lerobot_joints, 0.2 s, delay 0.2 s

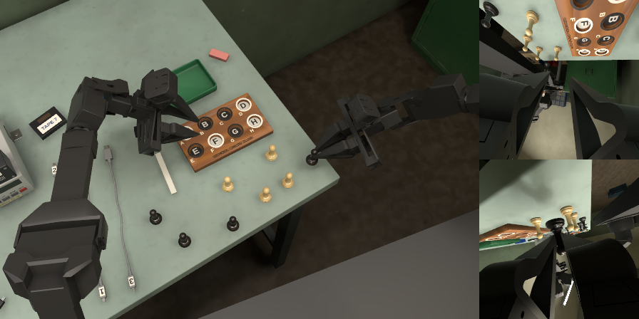R joints 40 30 106 100 41 -129, 385 -26 62, 5 88 -46, -100 6 1, 7. L joints 14 31 79 53 79 -111, 488 194 139, -22 -76 -61, 95 -32 5, 27. Camera 35 278 939, 40 -16 -90, -36 -93 0
{"right_j1.pos": 40.1, "right_j2.pos": 29.8, "right_j3.pos": 105.8, "right_j4.pos": 99.9, "right_j5.pos": 40.7, "right_j6.pos": -128.6, "right_grip.pos": 11, "left_j1.pos": 14.4, "left_j2.pos": 31.2, "left_j3.pos": 78.6, "left_j4.pos": 53.3, "left_j5.pos": 79.4, "left_j6.pos": -110.5, "left_grip.pos": 41}

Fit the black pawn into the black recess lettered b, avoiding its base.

{"right_j1.pos": 42.7, "right_j2.pos": 29.8, "right_j3.pos": 93.9, "right_j4.pos": 89.7, "right_j5.pos": 35.7, "right_j6.pos": -111.4, "right_grip.pos": 4, "left_j1.pos": 14.5, "left_j2.pos": 31.2, "left_j3.pos": 78.6, "left_j4.pos": 53.3, "left_j5.pos": 79.4, "left_j6.pos": -110.5, "left_grip.pos": 41}
